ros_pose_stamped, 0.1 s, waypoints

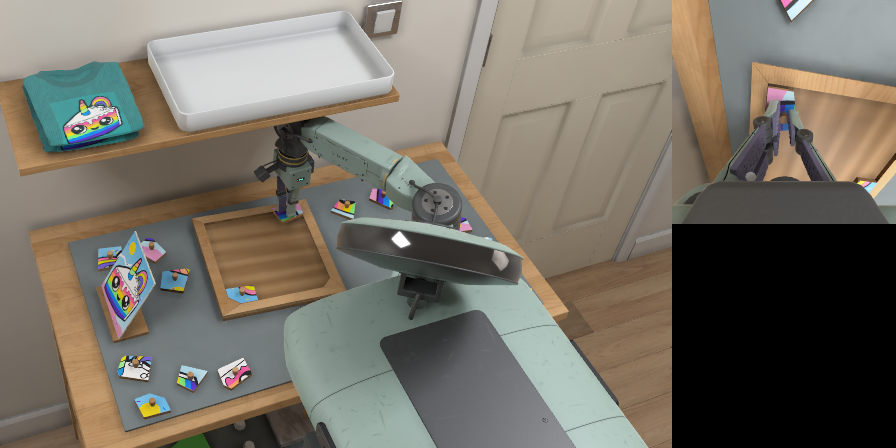R 800 -85 60, 0 0 -100, -100 -8 0, 9. Base. Camera -504 512 1463, 62 -34 -71, -40 -91 9
pose: {position: {x: 0.8000, y: -0.0851, z: 0.0602}, orientation: {x: 0.733, y: -0.680, z: 0.002, w: 0.001}}
gripper: {position: 0.0095}
base: {forward: 0.0000, left: 0.0000, turn_left: 0.000}

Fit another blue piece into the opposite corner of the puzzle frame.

pose: {position: {x: 0.8001, y: -0.0850, z: 0.0529}, orientation: {x: 0.731, y: -0.682, z: 0.002, w: 0.001}}
gripper: {position: 0.0062}
base: {forward: -0.0002, left: 0.0003, turn_left: 0.000}
